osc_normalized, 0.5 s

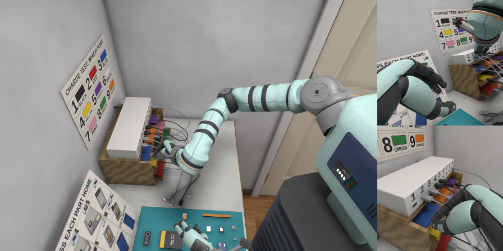R 524 -332 206, 67 -15 -72, -19 -98 4, 0, tips 8 36 103, 15 41 104, 5 37 62. L 453 -66 208, 3 -72 -69, -78 42 -47, 26, tips 13 -20 104, 18 -58 105, 4 -58 105. Base. Camera 509 192 875, -14 -69 -71, -98 19 0

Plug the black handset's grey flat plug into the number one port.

[-0.106, 0.348, -0.263, 0.026, 0.081, 0.471, 0.98, -0.003, -0.055, -0.003, -0.005, 0.055, 0.001, 0.000, 0.000, 0.000, 0.000, 0.000, 0.000, 0.000, 0.000, 0.000, 0.35, 0.000, 0.000, 0.000, 0.000, 0.000, 0.000, 0.000, 0.000, 0.000, 0.000, 0.000, 0.000]
